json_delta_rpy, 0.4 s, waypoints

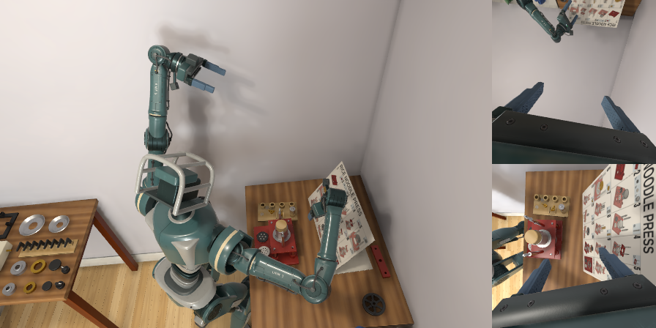R 385 -397 1095, 19 29 -94, 82 -57 0, 91. L 346 19 1596, 33 -86 -39, 91 40 -10, 110. Base. Camera -308 -702 2212, 48 48 -73, 61 -78 -10

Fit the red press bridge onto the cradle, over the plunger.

{"right": {"position": {"x": 20.7, "y": -165.5, "z": 2.3}, "rotation": {"roll": -0.4, "pitch": -0.3, "yaw": -13.8}}, "left": {"position": {"x": -0.1, "y": -0.1, "z": -0.1}}, "base": {"forward": 0.0, "left": -0.1, "turn_left": 0.0}}
